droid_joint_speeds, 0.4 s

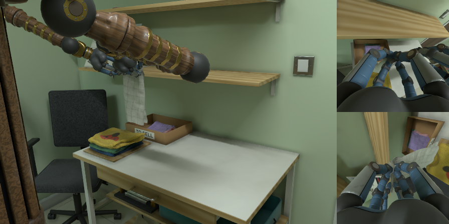R joints 21 66 -88 123 11 -94 -52, 686 116 427, 83 20 -52, -49 69 -52, 2, tips 0 -11 177, 13 3 178, 2 11 177, -11 -2 177. L joints 70 105 -116 133 -1 -26 -103, 688 214 428, 75 -46 -47, 18 -55 82, 2, tips 0 12 177, 11 3 175, -2 -10 176, -13 -1 177. Torso joints 452. Base. Camera -363 -876 617, 76 59 -28, 60 -80 -4

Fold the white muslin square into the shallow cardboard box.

[0.00, 0.00, 0.00, -0.01, 0.00, 0.00, 0.00, 1.00, 0.000, 0.000, 0.000, 0.000, 0.000, 0.000, 0.000, 0.000, 0.000, 0.000, 0.000, 0.000, 0.00, 0.00, 0.00, -0.01, 0.00, 0.01, 0.00, 1.00, 0.000, 0.000, 0.000, 0.000, 0.000, 0.000, 0.000, 0.000, 0.000, 0.000, 0.000, 0.000, 0.000, 0.000, 0.000, 0.000]
